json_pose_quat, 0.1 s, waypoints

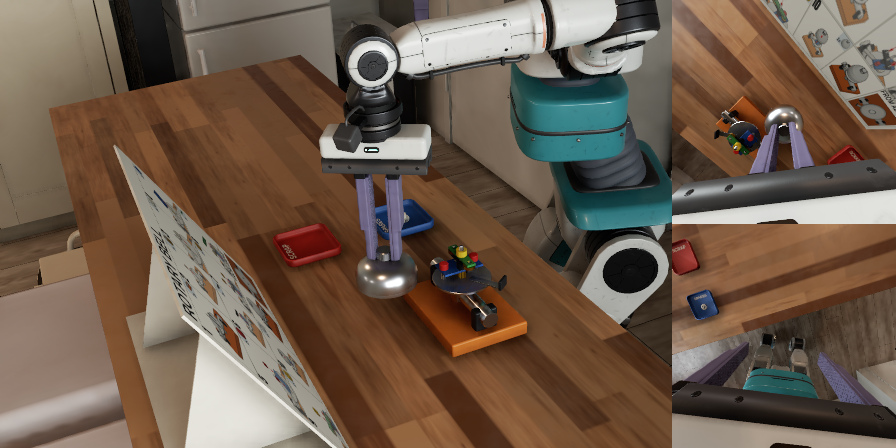R 304 20 1166, 0 0 -100, 0 -100 0, 128. L 367 591 1034, -1 0 -100, 99 -17 -1, 20. Base. Camera 310 1528 1616, 11 -86 -50, -99 -7 -9
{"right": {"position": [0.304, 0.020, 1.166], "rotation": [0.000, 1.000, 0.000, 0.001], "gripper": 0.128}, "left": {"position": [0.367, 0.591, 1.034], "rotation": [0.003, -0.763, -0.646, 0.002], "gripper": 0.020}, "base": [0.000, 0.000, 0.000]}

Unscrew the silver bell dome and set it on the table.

{"right": {"rotation": [0.000, 1.000, 0.000, 0.000]}, "left": {"position": [0.386, 0.592, 0.973], "rotation": [0.002, -0.834, -0.551, -0.001], "gripper": 0.000}}
